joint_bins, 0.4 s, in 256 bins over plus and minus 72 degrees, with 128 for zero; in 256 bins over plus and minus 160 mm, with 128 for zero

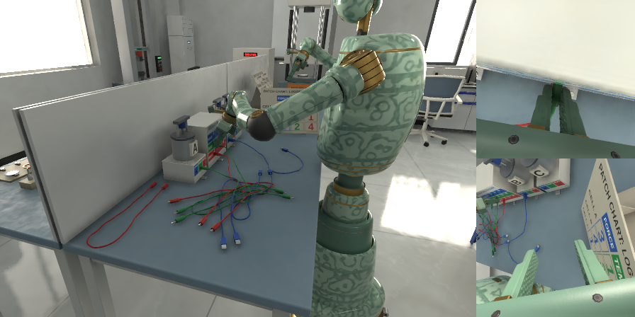R joints -15 68 51 106 -111 121 141, 353 -458 314, 35 55 -75, 26 -83 -49, 50. L joints 62 26 -70 94 70 -101 95, 551 116 91, 42 1 -91, 3 -100 0, 12. Torso joints 385. Base. Camera 122 1119 499, 29 -87 -40, -95 -32 1

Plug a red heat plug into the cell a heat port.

128 128 128 128 128 128 128 116 128 128 128 129 128 128 128 69 128 128 128 128
